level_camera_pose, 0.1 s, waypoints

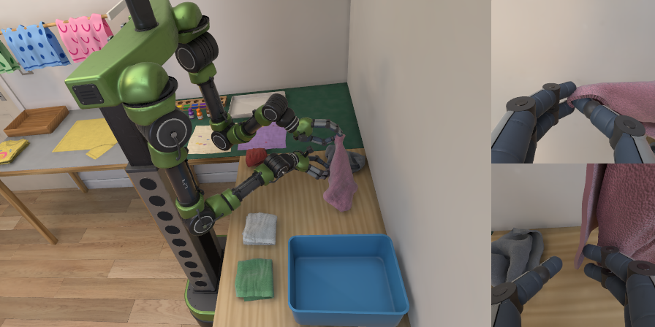R 169 942 957, 87 50 -4, -5 0 -100, 23, tips 0 -21 146, 12 19 147, -12 19 146. L 197 728 905, 96 16 -23, -19 97 -13, 0, tips 0 7 146, 12 -5 148, -12 -5 147. Base. Camera 1062, -11 66 74, 99 17 0
R542736489587550496495500400023t500500500i500500500m500500500 L549682476596516477481597487000t500500500i500500500m500500500 B500500500

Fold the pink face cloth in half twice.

R543736489587550497497500400023t500499500i500501500m500501500 L549682476596516476481597487000t500482491i500515493m500514494 B499500500
